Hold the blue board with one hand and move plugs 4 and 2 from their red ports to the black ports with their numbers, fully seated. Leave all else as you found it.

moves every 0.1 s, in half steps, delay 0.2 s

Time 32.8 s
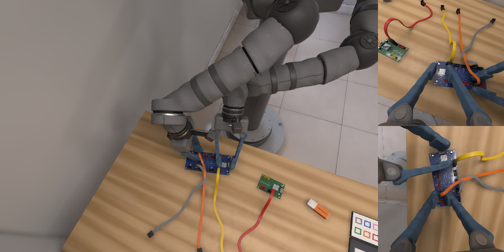C561 R496681323523597496483500401014e550579354 L519681312488574434402500518024e608616367

hold
R499502497500500500486
hold
hold
hold
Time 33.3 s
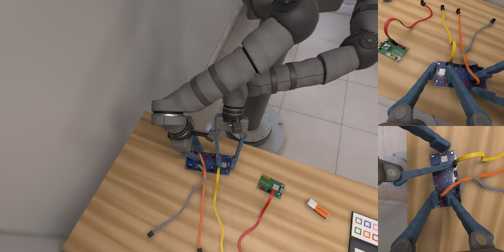C561 R497681323524597496484500401014e550579354 L519681312488574434402500518024e608616367

hold
hold
R499500497
R499494497
R498486495
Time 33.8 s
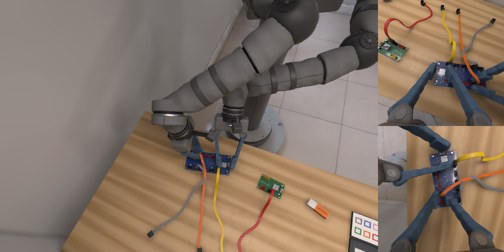C561 R497681323524597496483500401004e550579354 L519681312488574434402500518024e608616367

R499476493
R500468491
R502464490
R510474487
R529486476
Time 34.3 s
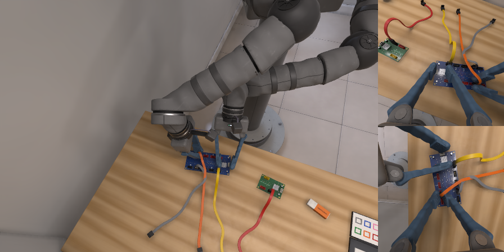C561 R497678323524597496483500401004e550578354 L519681312488574434402500518024e608616367

R543494458e523496508
R550504444
R544510439
R532514444
R519512458
